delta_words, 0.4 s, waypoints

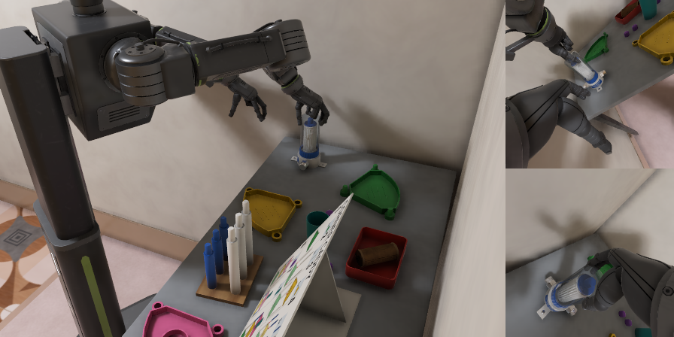R 149 666 1242, 0 100 1, 98 0 -18, 46, tips -1 10 103, 23 67 105, 7 71 105, -8 35 47, -18 35 42. L -39 679 1309, 0 100 0, -96 0 27, 81, tips 13 11 103, 20 -88 105, 5 -90 105, -9 -34 55, -19 -34 49. Base. Camera 810, -2 55 83, 100 3 0

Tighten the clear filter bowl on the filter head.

R left 2 up 1 near 2 cw 17 close 17t526549479i495474493m496470489r500501499l500500500 L near 1 tipaway 0t500500501i500498500m500500501r500500499l501500499 B500500500
